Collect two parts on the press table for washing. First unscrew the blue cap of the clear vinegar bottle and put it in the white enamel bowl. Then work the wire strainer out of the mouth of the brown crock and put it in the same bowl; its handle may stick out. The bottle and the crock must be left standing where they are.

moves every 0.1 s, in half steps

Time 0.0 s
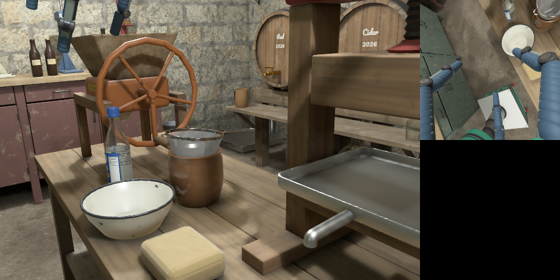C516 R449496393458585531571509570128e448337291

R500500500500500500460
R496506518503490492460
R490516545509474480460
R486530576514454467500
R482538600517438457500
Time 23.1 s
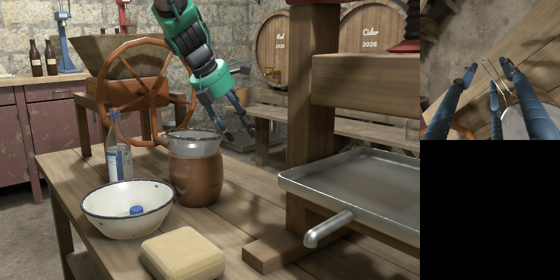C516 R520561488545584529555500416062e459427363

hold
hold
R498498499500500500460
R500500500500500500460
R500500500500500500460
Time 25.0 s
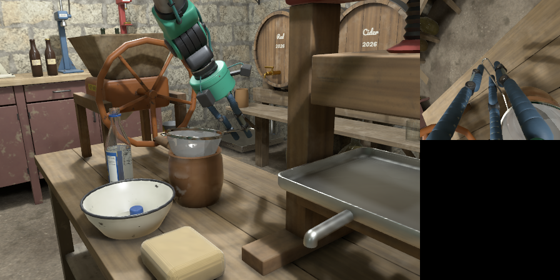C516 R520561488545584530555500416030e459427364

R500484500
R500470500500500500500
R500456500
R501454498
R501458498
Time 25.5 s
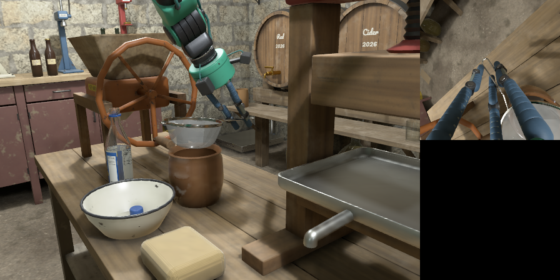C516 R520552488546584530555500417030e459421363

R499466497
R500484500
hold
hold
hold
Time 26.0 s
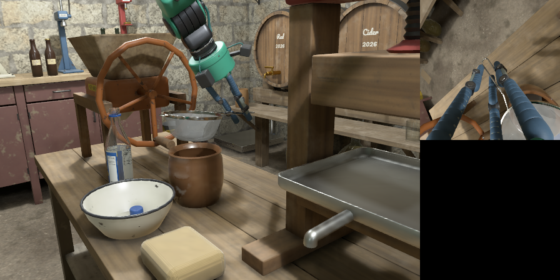C516 R520550488546584530555500417030e459418362

R488494473500508500500
R477492443500518500500
R465488412501528498500
R460492397499534496500
R453496386500534494500
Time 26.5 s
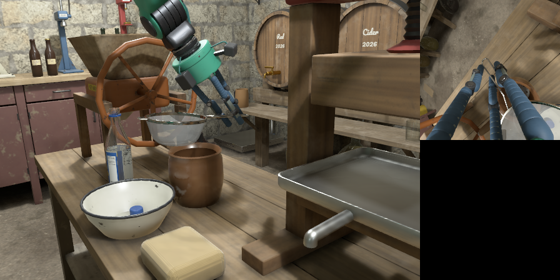C516 R513548469553582522537501407030e454406358

R448498388498532493500
R446506388498530493500
R442512393499528491500
R443522395500526489500
R446534405500524489500
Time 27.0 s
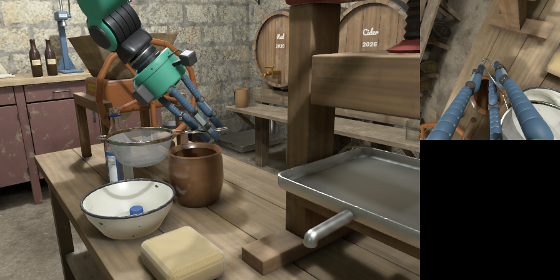C516 R499551442563577509514501401030e442396353

R459560424498520493500
R471580450499514496500
R487598472
R494596492
R498580499
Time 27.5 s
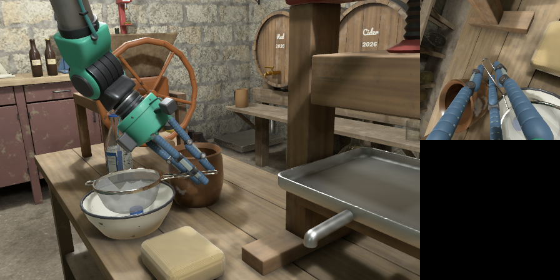C516 R494573432566575503505500400030e437410357

R500562500
R498538499
R500526500
Re500506511
R501502498
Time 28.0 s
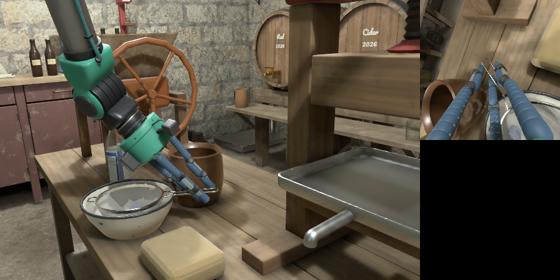C516 R494581432565575504506500400030e438418359

hold
hold
hold
hold
R500500500501500498513
hold
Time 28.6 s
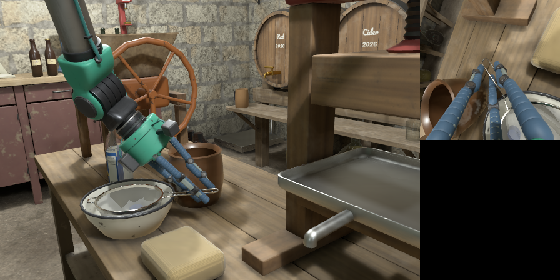C516 R493581432566575505507500400030e438418359

R500500500
hold
hold
hold
R496490499
R490478499
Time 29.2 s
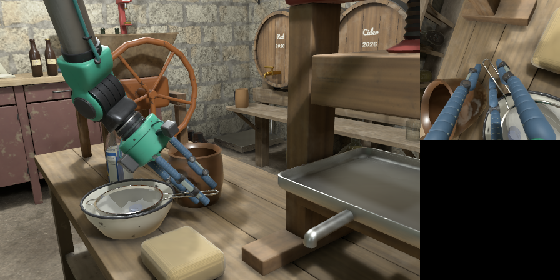C516 R493580432566575504506500400043e437418359

R481460500
R476446496
R475430491
R479416482
R481408474498502499522
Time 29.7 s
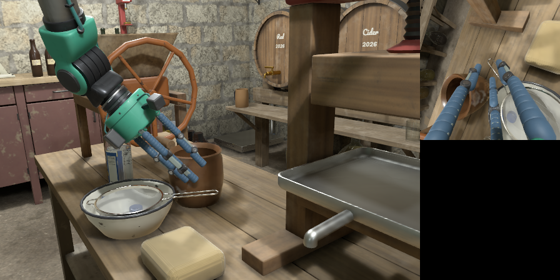C516 R488565430566575505507501400043e433404355

R485400469
R489408471
R494426475
R497454484
R498480493
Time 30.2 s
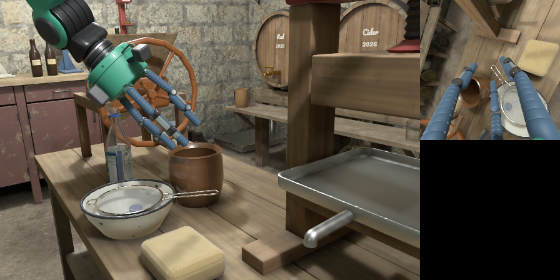C516 R485545424566575505506500400065e431385347

hold
hold
hold
hold
hold
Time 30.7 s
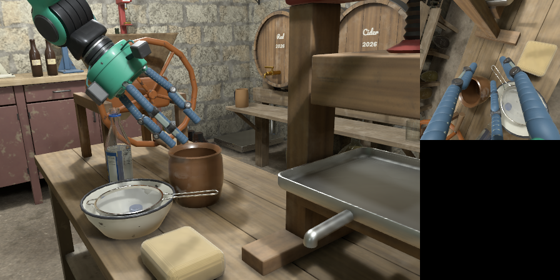C516 R485544424566575504506500400065e431385347

hold
hold
hold
hold
hold
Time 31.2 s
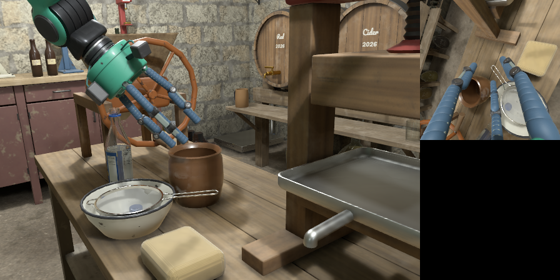C516 R485544424566575504506500400065e431385347

done
